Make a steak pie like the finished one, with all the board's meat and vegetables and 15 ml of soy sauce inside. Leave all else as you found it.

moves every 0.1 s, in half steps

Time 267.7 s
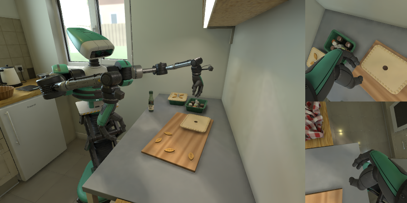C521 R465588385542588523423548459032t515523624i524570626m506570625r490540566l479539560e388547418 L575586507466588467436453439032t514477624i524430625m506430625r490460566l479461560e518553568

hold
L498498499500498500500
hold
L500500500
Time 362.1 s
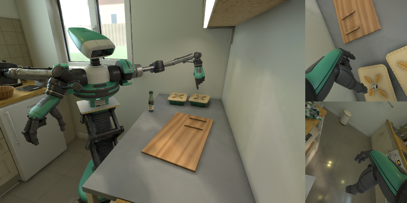C521 R407579371500600500450500414080t515499624i524594625m506594625r490540566l478539559e338532419 L590579556520587546506452588062t515506625i515401625m507457574r490460566l479461560e513550583

hold
hold
hold
hold
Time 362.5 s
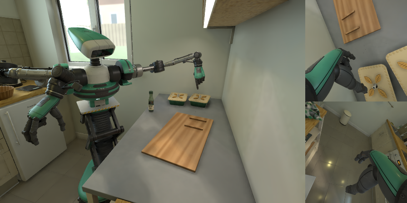C521 R407579371500600500450500414080t515499624i524594625m506594625r490540566l478539559e338532419 L590579556520587546506452588062t515506625i515401625m507457574r490460566l479461560e513550583

hold
hold
hold
hold
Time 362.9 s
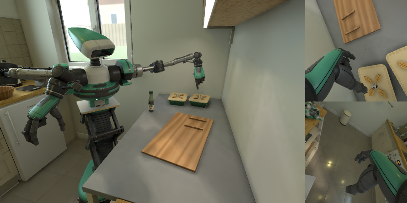C521 R407579371500600500450500414080t515499624i524594625m506594625r490540566l478539559e338532419 L590579556520587546506452588062t515506625i515401625m507457574r490460566l479461560e513550583

hold
hold
hold
hold
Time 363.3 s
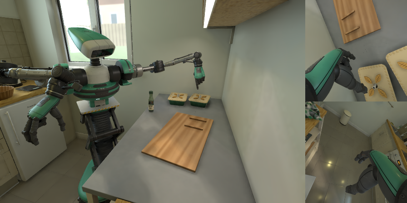C521 R407579371500600500450500414080t515499624i524594625m506594625r490540566l478539559e338532419 L590579556520587546506452588062t515506625i515401625m507457574r490460566l479461560e513550583

hold
hold
hold
hold
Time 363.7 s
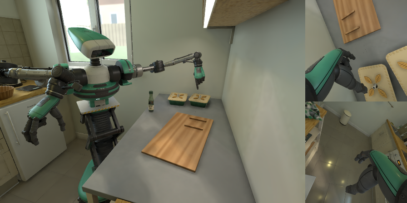C521 R407579371500600500450500414080t515499624i524594625m506594625r490540566l478539559e338532419 L590579556520587546506452588062t515506625i515401625m507457574r490460566l479461560e513550583

done
